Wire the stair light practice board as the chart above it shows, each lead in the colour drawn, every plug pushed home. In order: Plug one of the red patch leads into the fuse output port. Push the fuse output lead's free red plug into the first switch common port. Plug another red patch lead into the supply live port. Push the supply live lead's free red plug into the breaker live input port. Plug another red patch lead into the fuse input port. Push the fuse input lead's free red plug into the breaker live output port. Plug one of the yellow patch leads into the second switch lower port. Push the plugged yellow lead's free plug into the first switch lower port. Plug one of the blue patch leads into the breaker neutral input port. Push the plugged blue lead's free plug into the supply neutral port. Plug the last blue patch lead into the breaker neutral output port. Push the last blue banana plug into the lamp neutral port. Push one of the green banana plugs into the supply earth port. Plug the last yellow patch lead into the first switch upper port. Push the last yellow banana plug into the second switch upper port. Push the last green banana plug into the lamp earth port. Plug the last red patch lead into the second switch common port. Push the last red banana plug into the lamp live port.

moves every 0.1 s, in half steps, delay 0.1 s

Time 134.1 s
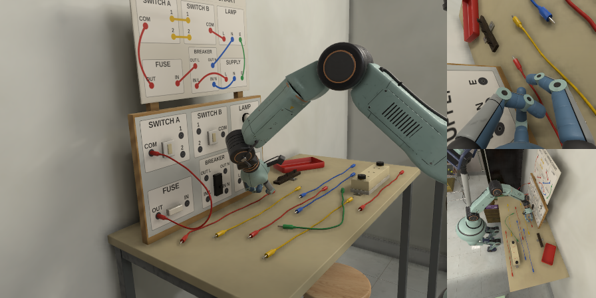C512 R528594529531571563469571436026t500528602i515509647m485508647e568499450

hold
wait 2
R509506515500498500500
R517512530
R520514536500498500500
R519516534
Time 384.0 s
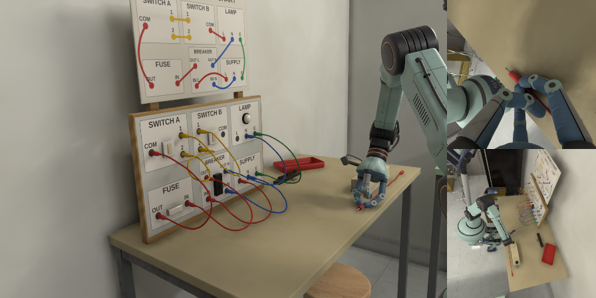C512 R599601499457577453551563558012t500528603i507500642m493500642e612491468

R442456458522510500500
R421462444524514500500
R412470437524514502500
R407476432526514505500
R405480432527514507500
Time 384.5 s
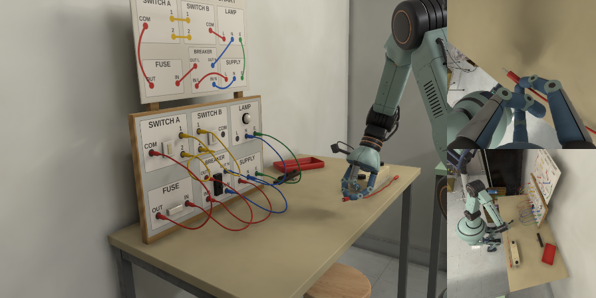C512 R583590487453585475557551565012t500528603i507500642m493500642e606477440

R405480432527514511500
R404478434525512513500
R402470440525510515500
R403462448522510518500
R403450462518512522500
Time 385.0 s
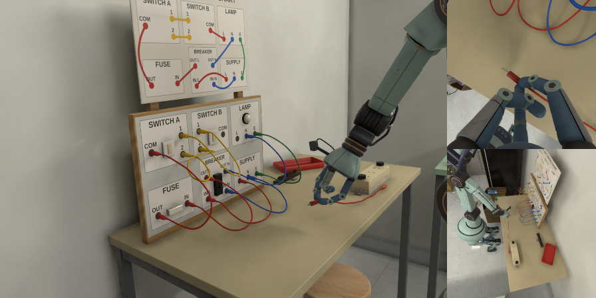C512 R556584470445583502561539569012t500528603i507500642m493500642e613472409

R408438478518516524500
R420424500515526526500
R435412521511534525500
R450406539507542525500
R461400550505548527500
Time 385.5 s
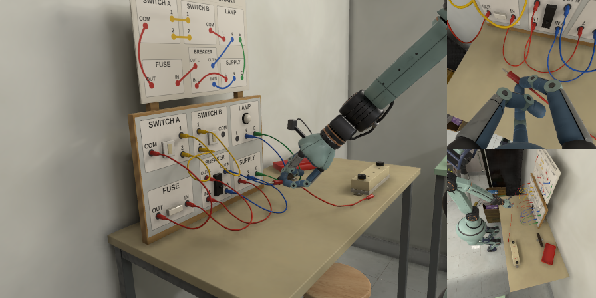C512 R534566467432568527567542562012t500528603i507500642m493500642e629472404

R473394551501548526500
R483392545497548526500e529504507
R500390538493548525500
R513412531488544523500
R491456549483546512500
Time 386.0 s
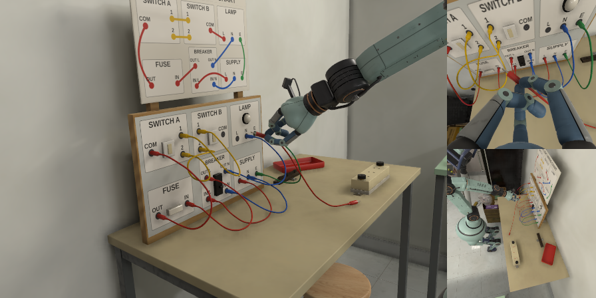C512 R527539481438554557576559528012t500528603i506500642m493500642e638473406

R463518571478548498500
R437548580475544491500
R430548577477540494500
R437538564484532496500
R447526549490522497500
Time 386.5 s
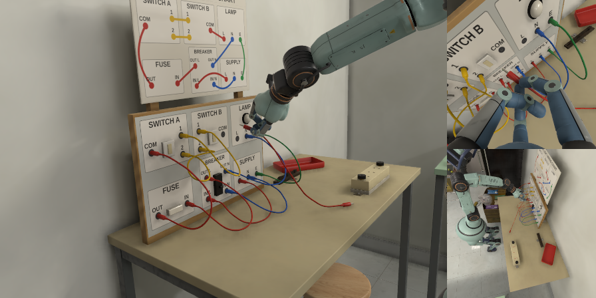C512 R517540499464566566578560482012t500528603i507500642m493500642e614472420

R462516534496514500500
R478510520500506500500
R491502509
hold
R500500500500500502500
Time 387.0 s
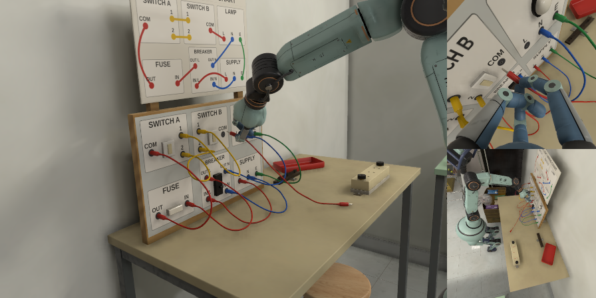C512 R509545507473570566576558470012t500528603i507500642m493500642e600475428

hold
hold
hold
hold
hold
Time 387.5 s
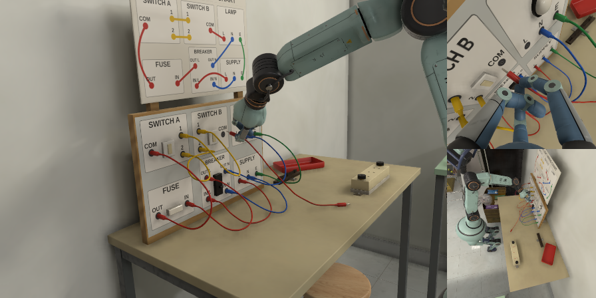C512 R509545507472569566575558470012t500528603i507500642m493500642e600475427

hold
R497500506493504491500
R493500509486506482500
R491504511484508480500
R493504511484508482500
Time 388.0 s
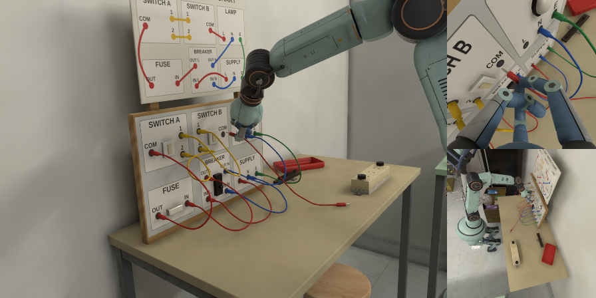C512 R508545508480576562579550464012t500528603i507500642m493500642e597477429

R493502509
R491500507
R491500505500500500500
R491500505
R491496507
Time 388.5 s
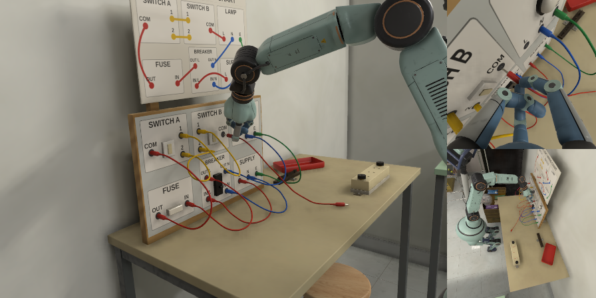C512 R506545510487580558581543459012t500528603i506500642m493500642e590480433

R489492505
R494494501
hold
hold
hold
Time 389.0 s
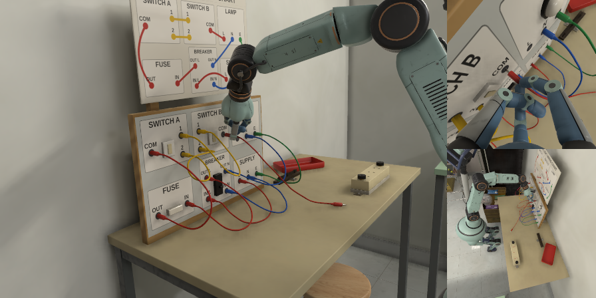C512 R505544511487580558581543459012t500528603i506501642m493501642e588480434

Rt500500498
Rt500500499
hold
Rt500500501
hold
